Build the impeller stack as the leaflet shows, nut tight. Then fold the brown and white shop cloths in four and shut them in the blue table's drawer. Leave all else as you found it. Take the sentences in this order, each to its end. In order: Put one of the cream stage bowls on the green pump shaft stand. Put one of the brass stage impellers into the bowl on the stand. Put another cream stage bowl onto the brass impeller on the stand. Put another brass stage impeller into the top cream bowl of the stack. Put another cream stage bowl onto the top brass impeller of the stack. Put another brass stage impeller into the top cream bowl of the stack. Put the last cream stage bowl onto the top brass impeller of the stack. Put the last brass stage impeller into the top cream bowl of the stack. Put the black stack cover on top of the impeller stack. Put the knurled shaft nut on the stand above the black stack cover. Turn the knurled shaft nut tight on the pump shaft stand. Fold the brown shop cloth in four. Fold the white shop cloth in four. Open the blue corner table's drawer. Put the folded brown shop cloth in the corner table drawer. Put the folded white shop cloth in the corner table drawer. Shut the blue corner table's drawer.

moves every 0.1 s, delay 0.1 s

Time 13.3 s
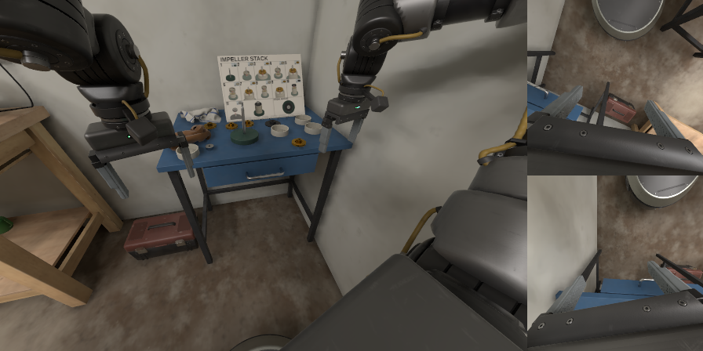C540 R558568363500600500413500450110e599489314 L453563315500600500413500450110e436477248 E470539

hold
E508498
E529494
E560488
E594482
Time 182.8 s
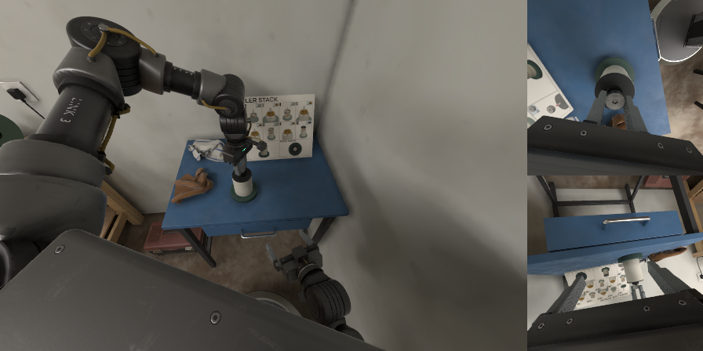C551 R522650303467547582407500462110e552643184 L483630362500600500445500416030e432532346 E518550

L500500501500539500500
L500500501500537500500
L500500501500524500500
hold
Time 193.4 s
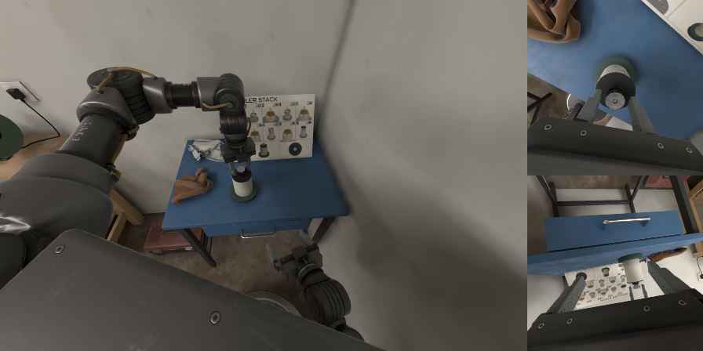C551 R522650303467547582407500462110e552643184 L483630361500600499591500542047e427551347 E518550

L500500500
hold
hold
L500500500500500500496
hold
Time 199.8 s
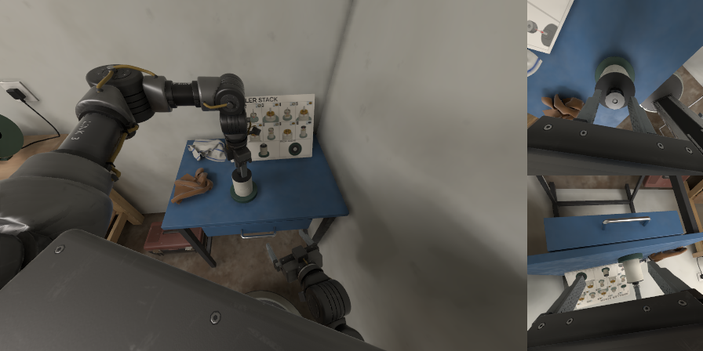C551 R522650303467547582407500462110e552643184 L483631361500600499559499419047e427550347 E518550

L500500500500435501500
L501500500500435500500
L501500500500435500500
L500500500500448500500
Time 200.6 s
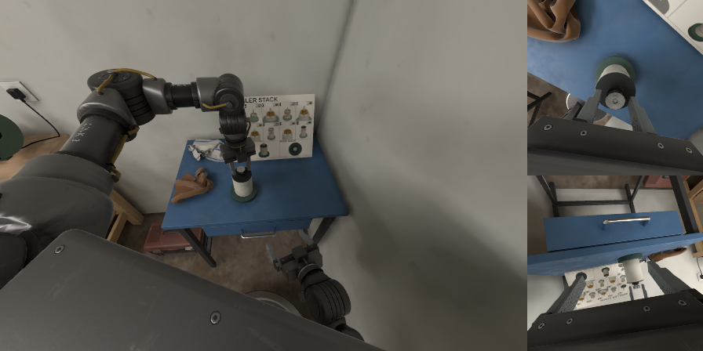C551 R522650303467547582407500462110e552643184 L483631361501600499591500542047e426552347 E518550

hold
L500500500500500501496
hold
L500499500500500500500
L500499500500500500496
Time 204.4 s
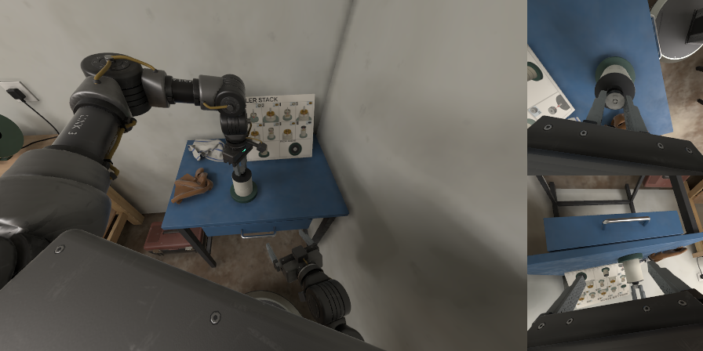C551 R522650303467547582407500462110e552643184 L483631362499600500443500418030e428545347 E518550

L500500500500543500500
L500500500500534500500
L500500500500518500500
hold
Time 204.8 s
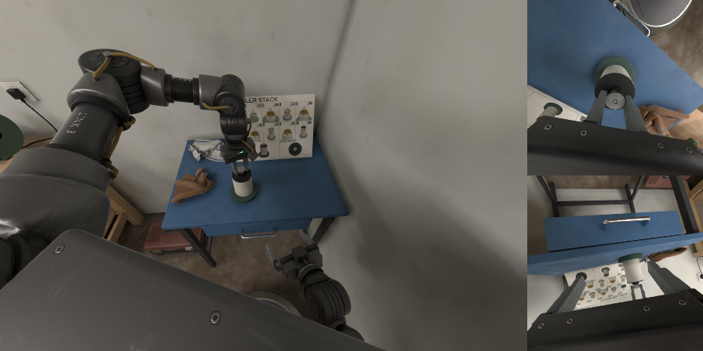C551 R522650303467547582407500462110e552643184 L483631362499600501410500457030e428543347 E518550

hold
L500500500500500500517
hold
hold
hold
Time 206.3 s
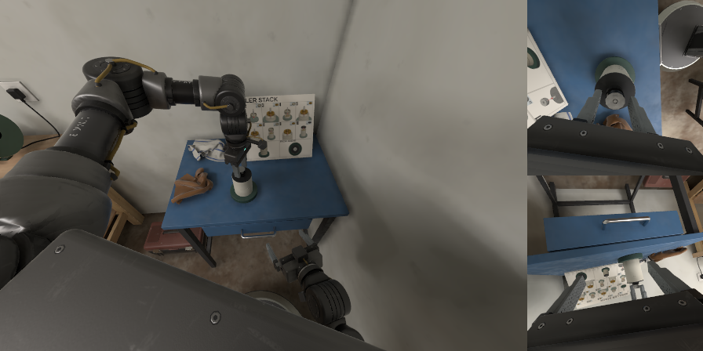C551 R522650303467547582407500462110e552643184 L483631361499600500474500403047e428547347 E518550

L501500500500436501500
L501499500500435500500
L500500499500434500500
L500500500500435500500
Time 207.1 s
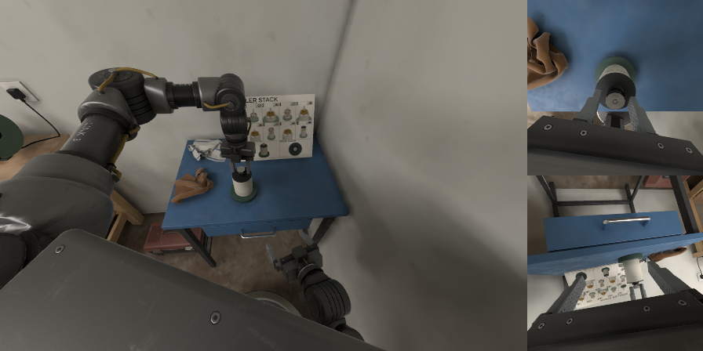C551 R522650303467547582407500462110e552643184 L483631361500600499600500496047e427551347 E518550

L500500499500472500500
hold
hold
hold
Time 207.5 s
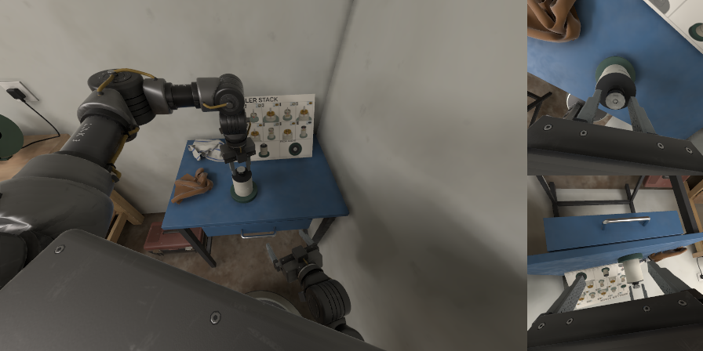C551 R522650303467547582407500462110e552643184 L483631361501600499591500542047e427552347 E518550

hold
L500500500500500500496
hold
L500499500500500500496
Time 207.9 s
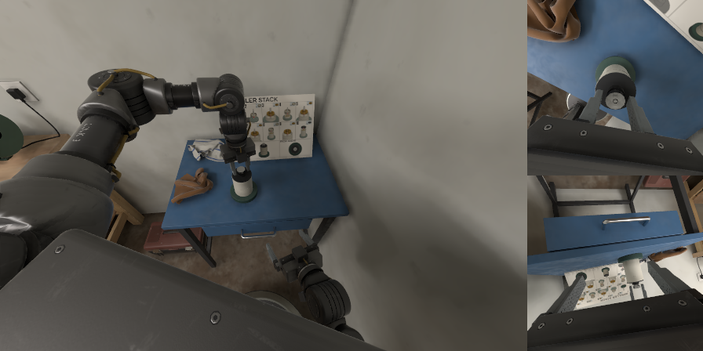C551 R522650303467547582407500462110e552643184 L483631361501600499591500541043e427552347 E518550

hold
L500500500500500500496
hold
L500500500500500500496
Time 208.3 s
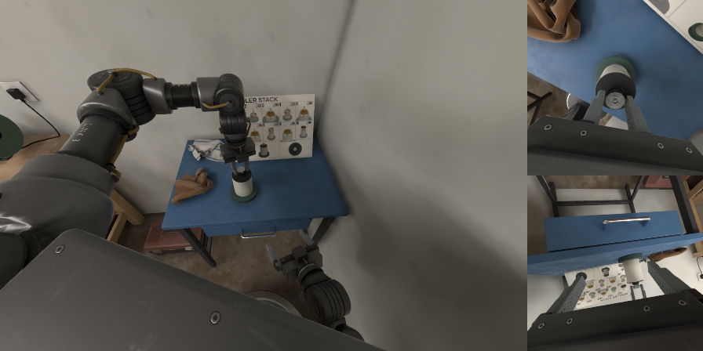C551 R522650303467547582407500462110e552643184 L483631361501600499591500541035e426551347 E518550

hold
L500500500500500500496
L500500500
L500500500500500500496
hold
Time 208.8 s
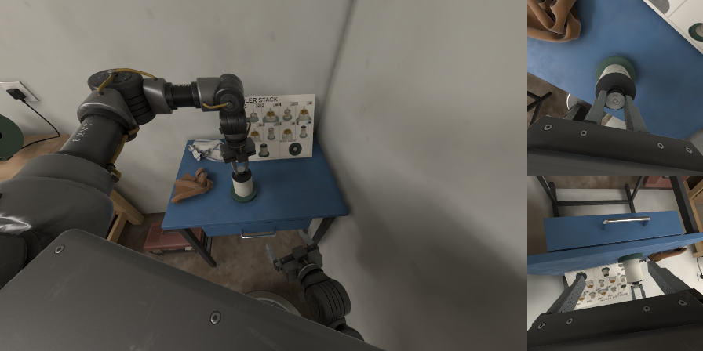C551 R522650303467547582407500462110e552643184 L483631361501600499591500541030e426551347 E518550

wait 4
L500500500500509500500
L500500500500524500500
L500500500500536500500
L500500500500541500500
L500500500500542500500
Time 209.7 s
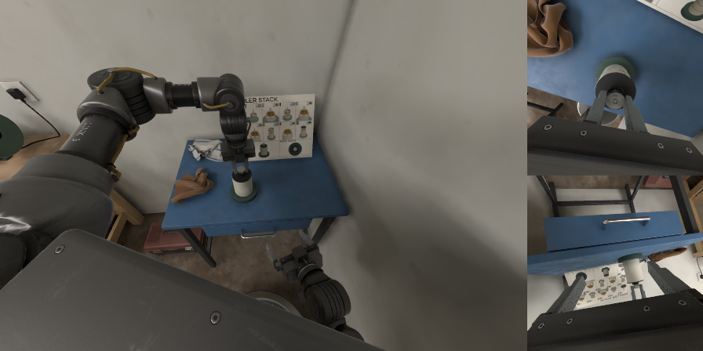C551 R522650303467547582407500462110e552643184 L483631361500600499599500515030e427551347 E518550

L500500500500543500500
L500500500500533500500
L500500500500518500500
hold
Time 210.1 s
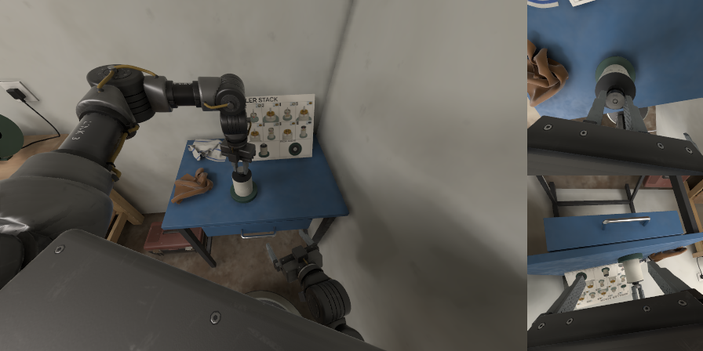C551 R522650303467547582407500462110e552643184 L483631361499600499592500461030e427549347 E518550

hold
hold
L500500500500500500517
hold
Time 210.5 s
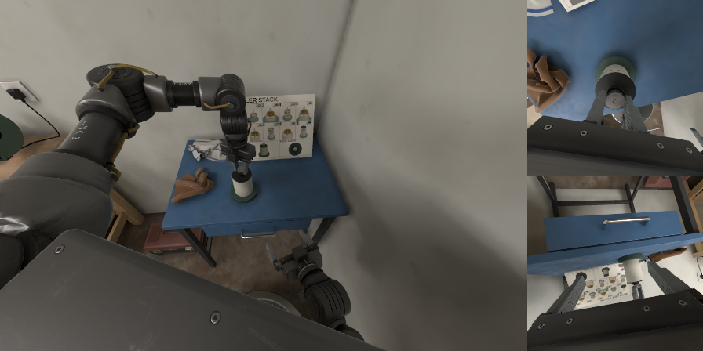C551 R522650303467547582407500462110e552643184 L483631361499600499590500457030e427549347 E518550

hold
hold
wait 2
Le499495500
Le502485499
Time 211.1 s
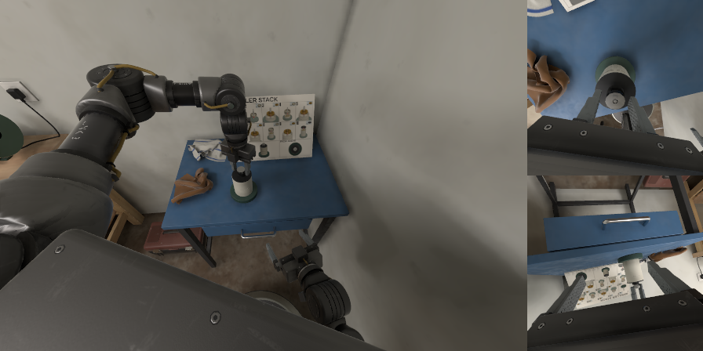C551 R522650303467547582407500462110e552643184 L483631361499600499590500457047e427549347 E518550

Le505478499
Le505472498
Le507473498
L500500500e509474497
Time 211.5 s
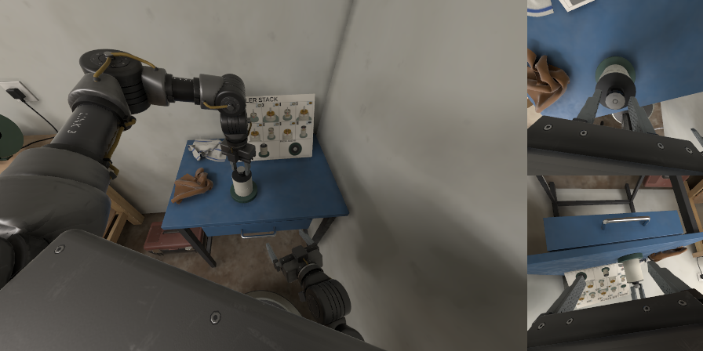C551 R522650303467547582407500462110e552643184 L483631361499600499590500457047e429542347 E518550

Le510473496
Le510476496
hold
hold
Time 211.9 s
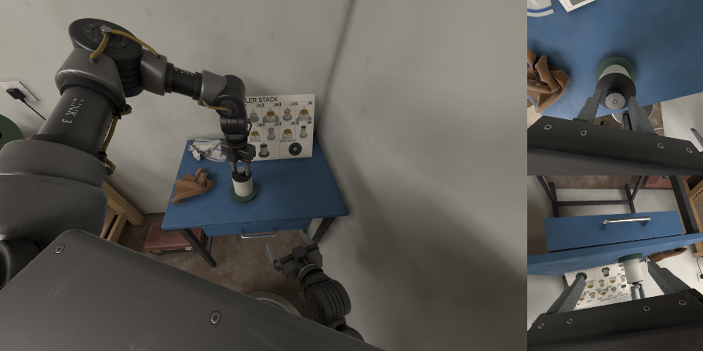C551 R522650303467547582407500462110e552643184 L483631361499600499590500457047e433531346 E518550

hold
hold
L500500501501499499494
hold
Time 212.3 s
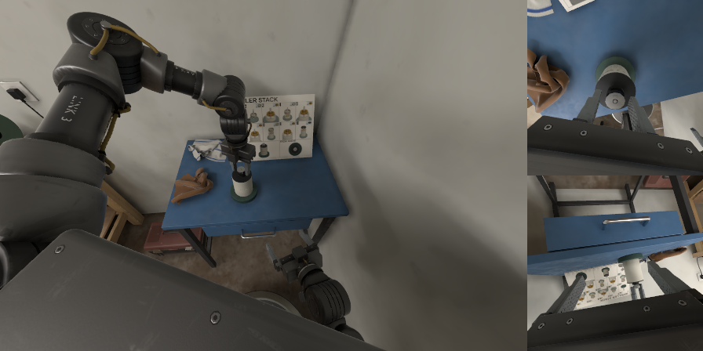C551 R522650303467547582407500462110e552643184 L483631361499600499590500457047e433531345 E518550

L500500500501499499500
L500500500
hold
hold
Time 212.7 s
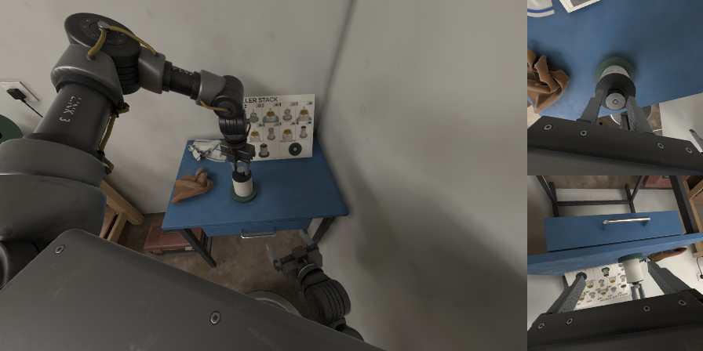C551 R522650303467547582407500462110e552643184 L483631362501600500591499458041e432531345 E518550

L500500500500500500496
hold
hold
hold
L500499500500500500496
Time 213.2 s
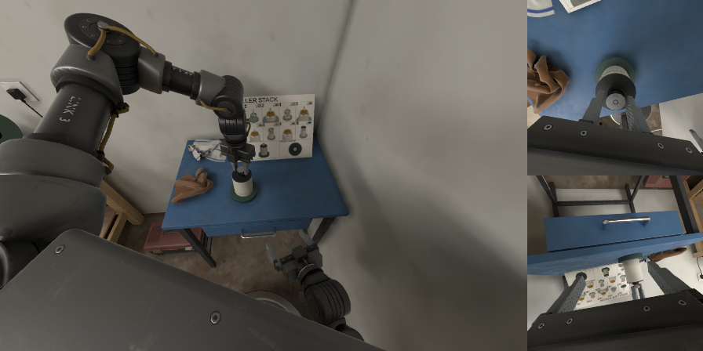C551 R522650303467547582407500462110e552643184 L483631362501600500591499458037e432531345 E518550

hold
L501500500500500500496
hold
L499500500500500500496
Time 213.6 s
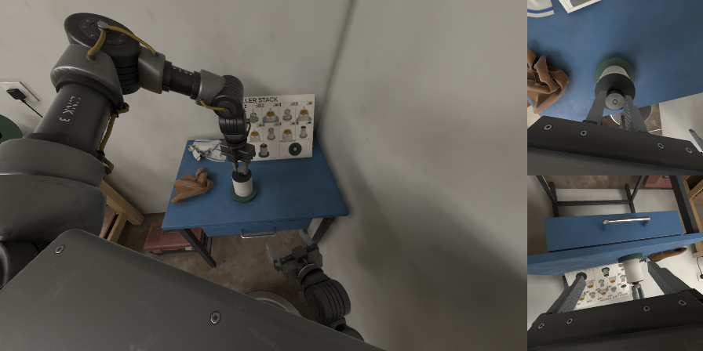C551 R522650303467547582407500462110e552643184 L483631362501600500591499458031e432531346 E518550

hold
hold
L500500500
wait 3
L500500500500503500500
L500500500500509500500
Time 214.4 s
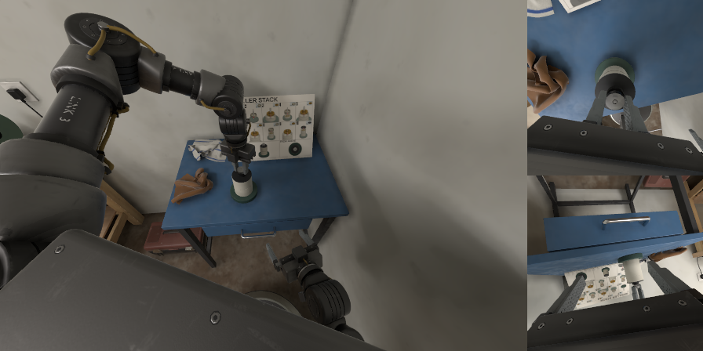C551 R522650303467547582407500462110e552643184 L483631362501600500591499458030e432531345 E518550

L500500500500515500500
L500500500500517500500
L499500500500517500500
L499500500500516500500
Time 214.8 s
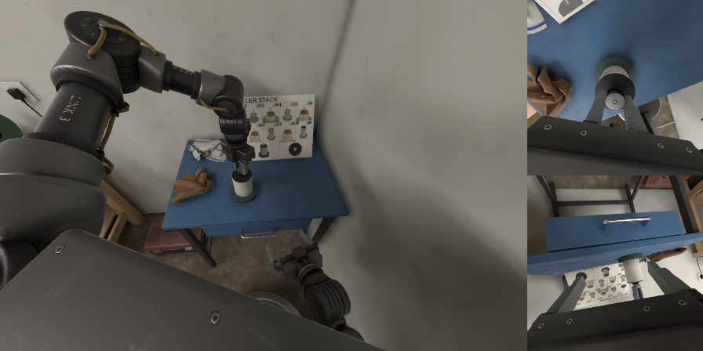C551 R522650303467547582407500462110e552643184 L483631362501600500581499441030e432530345 E518550

L499500500500517500500
L500500500500517500500
L500500500500517500500
L500500500500516500500
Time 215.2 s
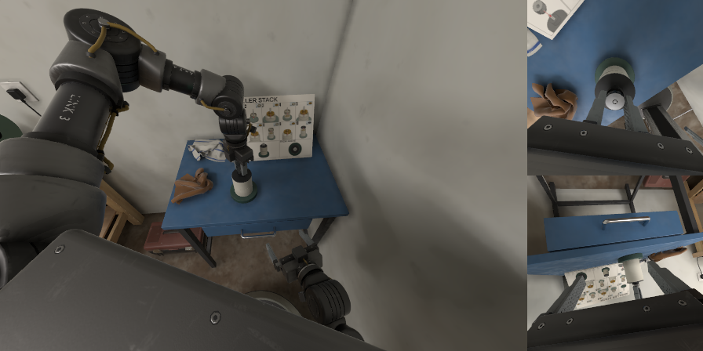C551 R522650303467547582407500462110e552643184 L483631362501600500565499424030e433529345 E518550

L500500500500516500500
L500500500500517500500
L500500500501517500500
L499500500501517500500
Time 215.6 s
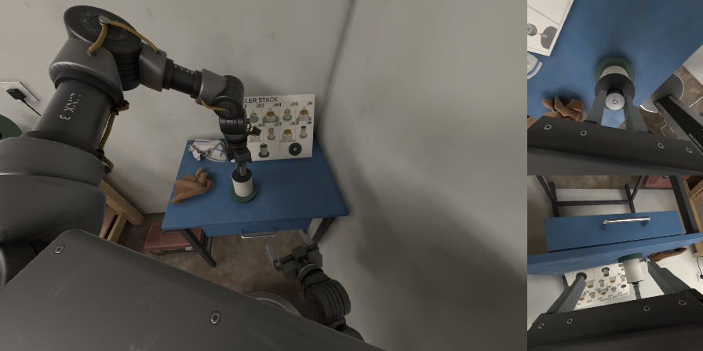C551 R522650303467547582407500462110e552643184 L483631362500600500545499411030e433529345 E518550

L499500500500516500500
L499500500500517500500
L500500500500517500500
L500500500500517500500
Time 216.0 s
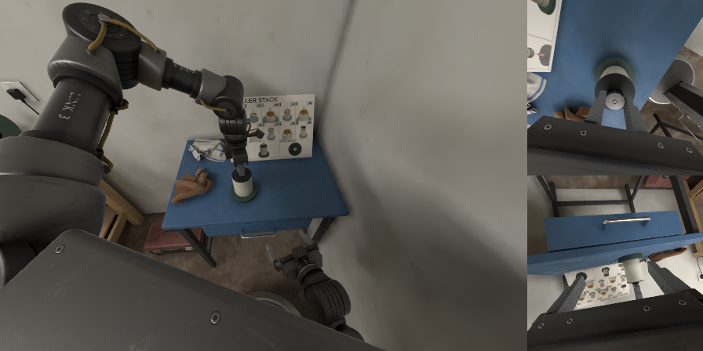C551 R522650303467547582407500462110e552643184 L483631362501600500520500402030e434528345 E518550

L500500500500513500500
hold
hold
hold
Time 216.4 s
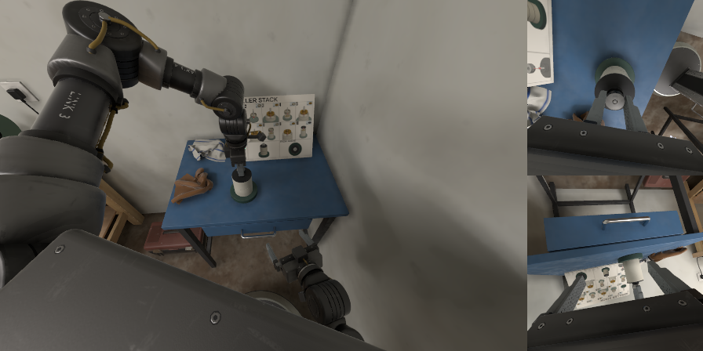C551 R522650303467547582407500462110e552643184 L483631362501600500509500400030e434527345 E518550

L500500500500508500500
L500500500500523500500
L500500500500534500500
L500500500500539500500
L500500500501539500500
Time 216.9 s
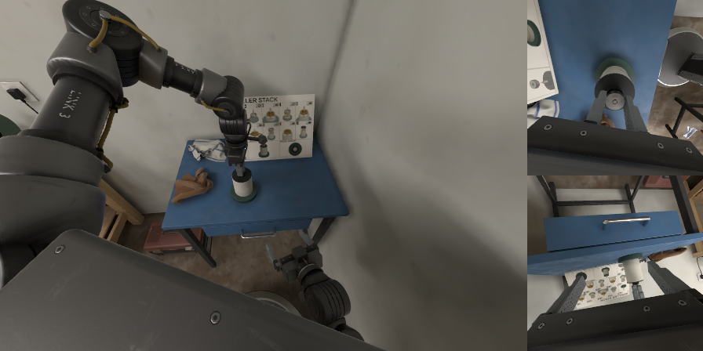C551 R522650303467547582407500462110e552643184 L483631362501600500483500401030e435526345 E518550

L500500500501539500500
L500500500501539500500
L500500500500539500500
L500500500500540500500
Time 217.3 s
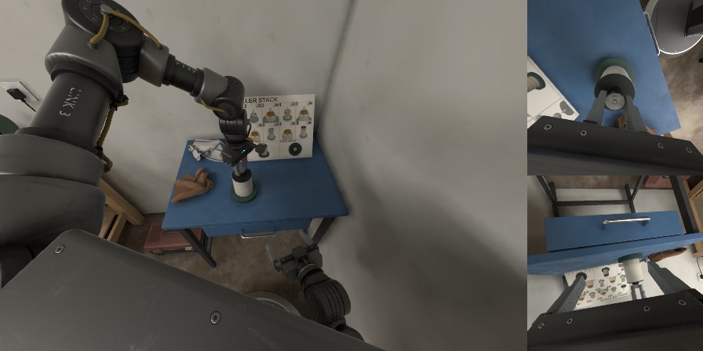C551 R522650303467547582407500462110e552643184 L483631361500600500435500424030e436524344 E518550

L500500500500531500500
L500500500500516500500
L500500500500505500500
hold
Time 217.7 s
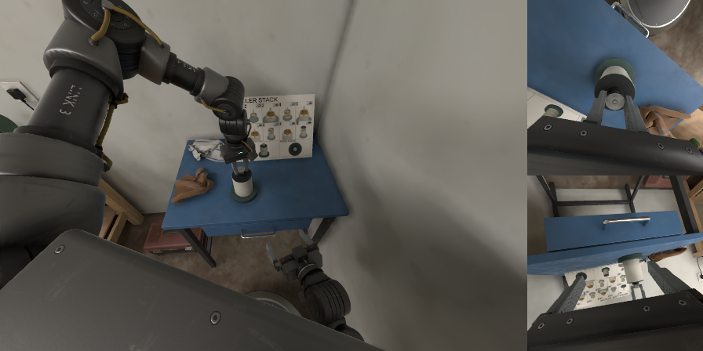C551 R522650303467547582407500462110e552643184 L483631361500600500410500457030e438523344 E518550

hold
L500500500500500500517
hold
hold
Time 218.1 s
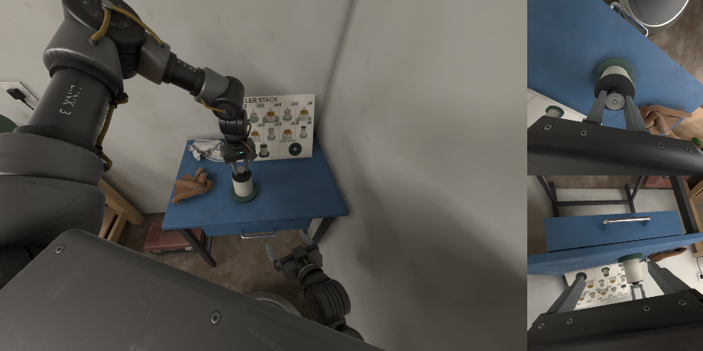C551 R522650303467547582407500462110e552643184 L483631361500600500409500458031e438523344 E518550

hold
hold
hold
L500500500500487500500
L500500500500463500500
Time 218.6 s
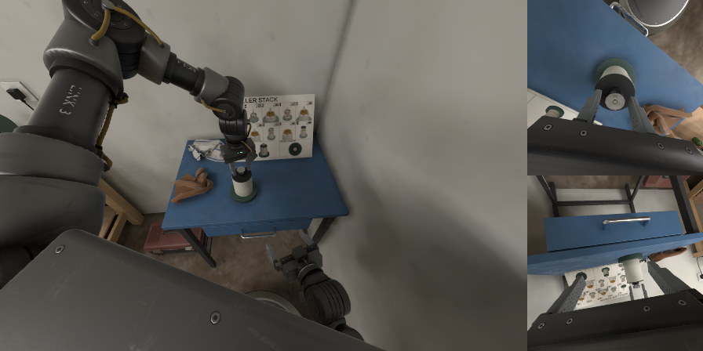C551 R522650303467547582407500462110e552643184 L483631361500600500409500458047e438523344 E518550

L500500500500444500500
L499500500500436500500
L500500500500435500500
L500500500499434500500
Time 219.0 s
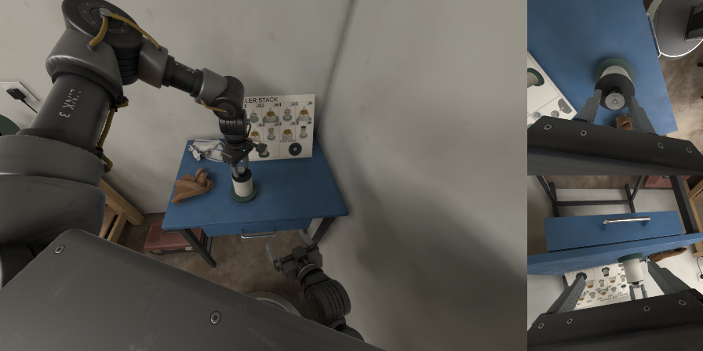C551 R522650303467547582407500462110e552643184 L483631361500600500453500412047e435526344 E518550

L500500500500435500500
L500500500500436500500
L500500500500435500500
L500500500499435500500
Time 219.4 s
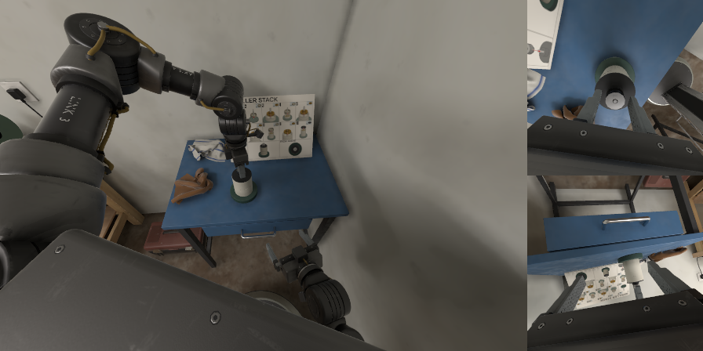C551 R522650303467547582407500462110e552643184 L483631361501600500540500408047e431531345 E518550

L500500500499435500500
L500500499500435500500
L501500500500435501500
L501500500500435501500
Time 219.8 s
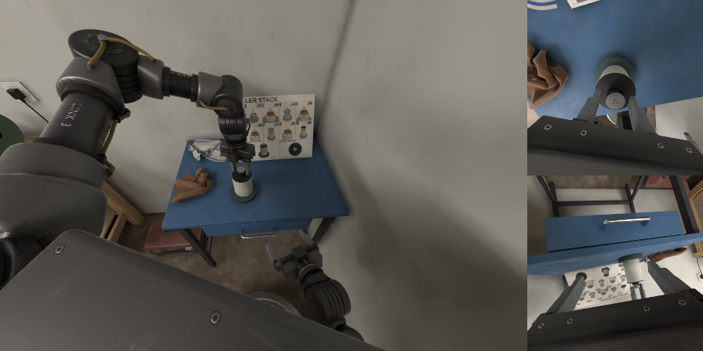C551 R522650303467547582407500462110e552643184 L483631361501600500597499475047e429537346 E518550

L500500500500448500500
L500500500500473500500
hold
L500500500500499500500
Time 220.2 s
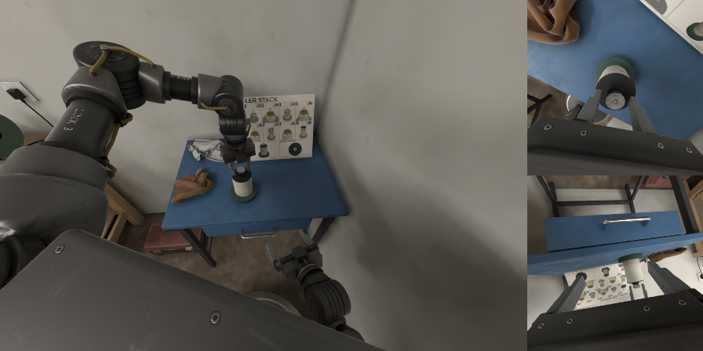C551 R522650303467547582407500462110e552643184 L483631361501600500591499542047e428540347 E518550

hold
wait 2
L500500500500500500496
hold
hold
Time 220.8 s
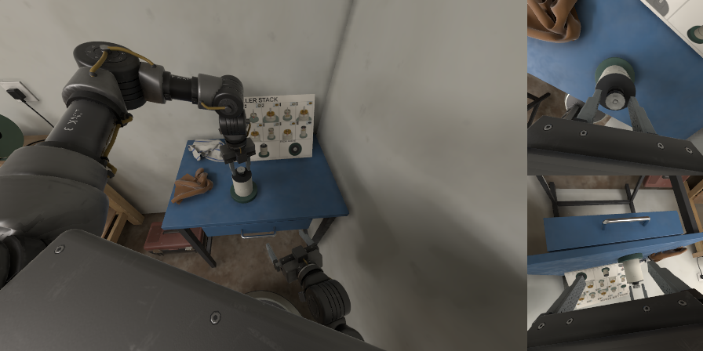C551 R522650303467547582407500462110e552643184 L483631362501600500591499542047e428540347 E518550

L500499500500500500496
hold
L500500500500500500496
hold
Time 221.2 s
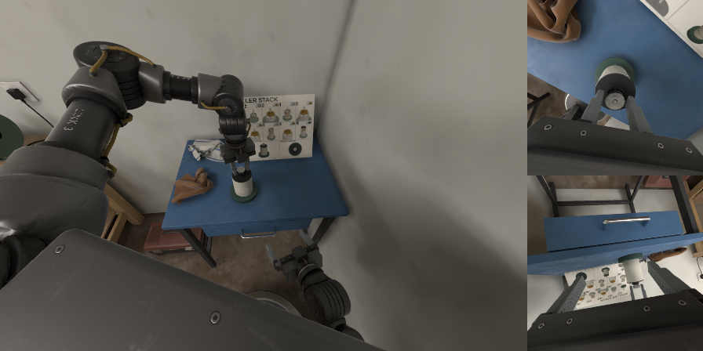C551 R522650303467547582407500462110e552643184 L483631362501600500590499543039e428540347 E518550

L500500500500500500496
hold
L500500499500500500496
L500500499
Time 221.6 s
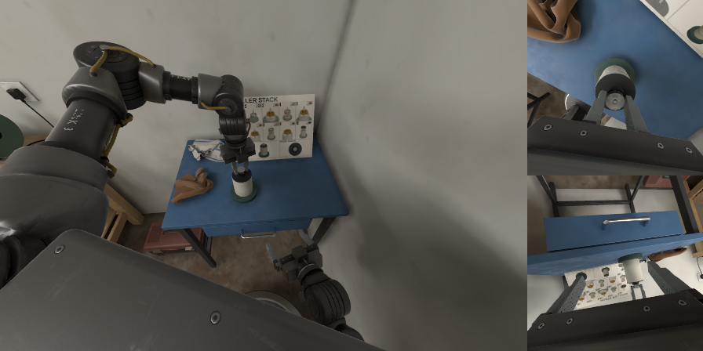C551 R522650303467547582407500462110e552643184 L483631362501600500590499543031e428540347 E518550

L500500499500500500496
hold
hold
L500500500
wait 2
L500500500500509500500
L500500500500525500500
L500500500500538500500
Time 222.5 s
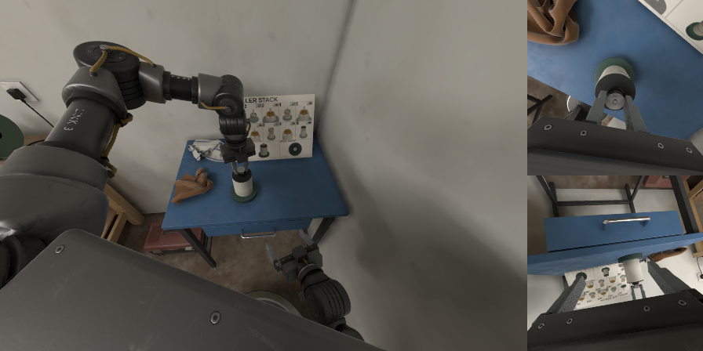C551 R522650303467547582407500462110e552643184 L483631362501600500594499535030e428540347 E518550

L500500500500543500500
L500500500500543500500
L500500500500543500500
L500500500500543500500
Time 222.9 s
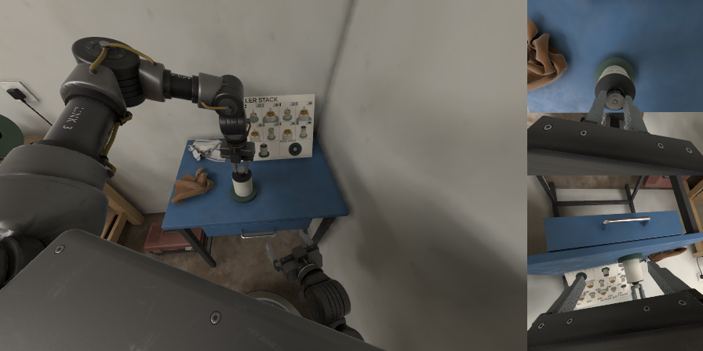C551 R522650303467547582407500462110e552643184 L483631362501600500597499478030e429539347 E518550

L500500500500543500500
L500500500500543500500
L500500500500543500500
L500500500500543500500
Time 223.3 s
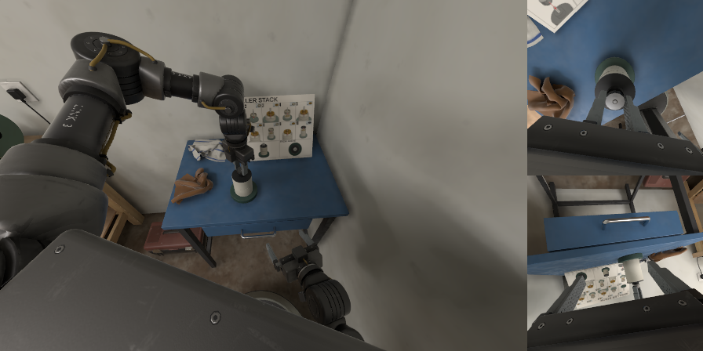C551 R522650303467547582407500462110e552643184 L483631362500600500562499422030e430536346 E518550

L500500500500543500500
L500500500500544500500
L500500499500544499500
L500500499500543499500
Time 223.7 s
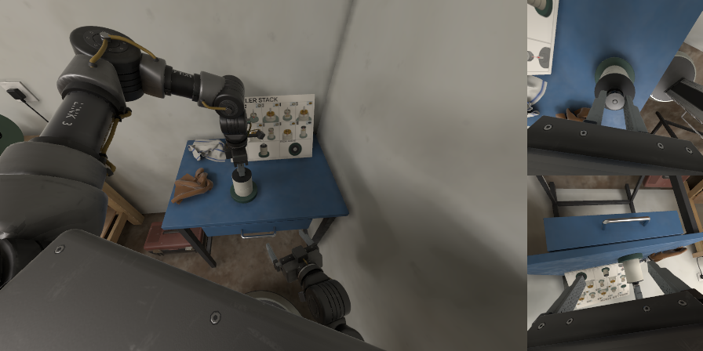C551 R522650303467547582407500462110e552643184 L483631362500600499515499401030e431535346 E518550

L500500500500543500500
L500500500500543500500
L500500500500543500500
L500500500501543500500
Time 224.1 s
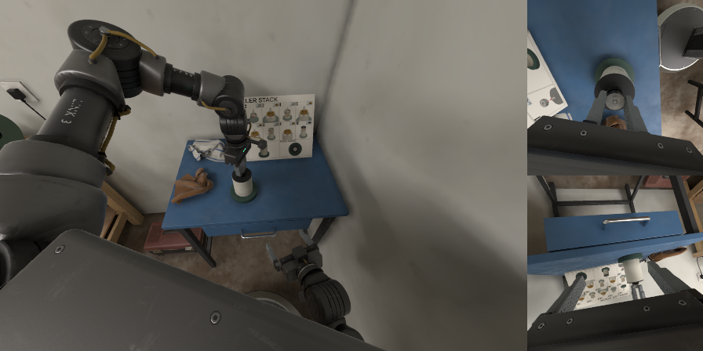C551 R522650303467547582407500462110e552643184 L483631361500600499456499410030e431533346 E518550

L500500500501543500500
L500500500500543500500
L500500500500534500500
L500500500500518500500
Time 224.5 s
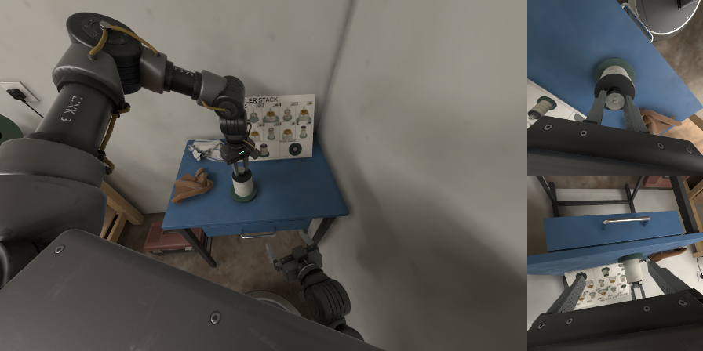C551 R522650303467547582407500462110e552643184 L483631361500600500414500449030e433531346 E518550

hold
hold
hold
L500500500500500500517
hold
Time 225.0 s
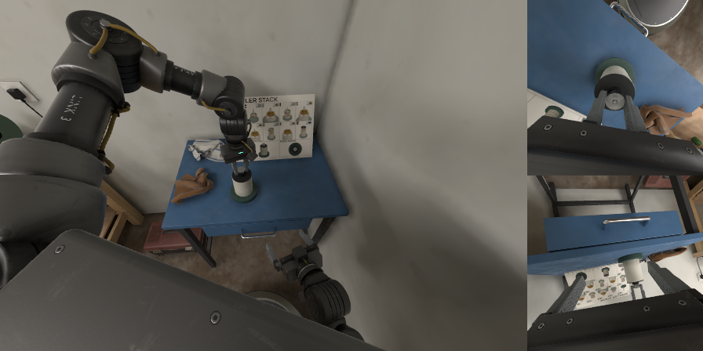C551 R522650303467547582407500462110e552643184 L483631361500600500409500458030e433530345 E518550

hold
hold
hold
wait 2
L500500500500487500500
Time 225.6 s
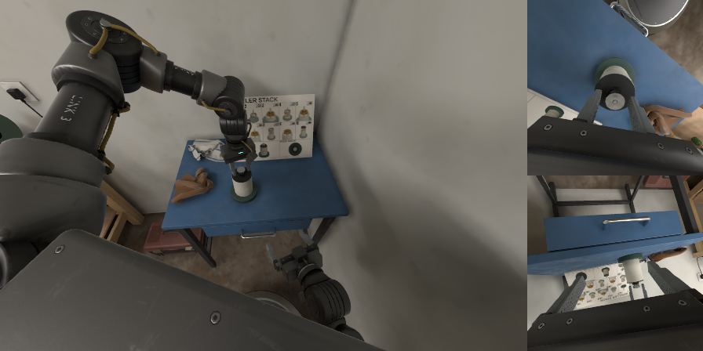C551 R522650303467547582407500462110e552643184 L483631361500600500409500458047e433530345 E518550

L500500500500463500500
L500500500500444500500
L500500500500436500500
L500500500500435500500
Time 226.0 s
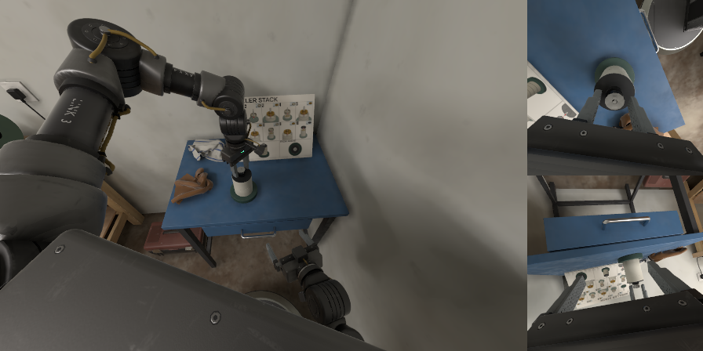C551 R522650303467547582407500462110e552643184 L483631361500600499444500417047e432532346 E518550

L500500500500435500500
L500500500500435500500
L500500500500435500500
L500500500500435500500
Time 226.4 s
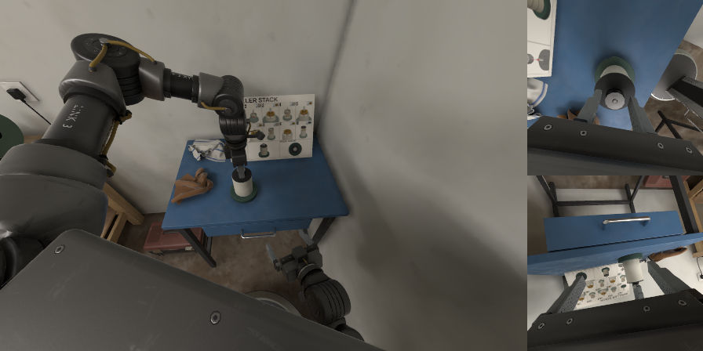C551 R522650303467547582407500462110e552643184 L483631361501600500530499405047e429537346 E518550

L500500500499435500500
L500500500499435500500
L501500500500435500500
L501500500500435500500
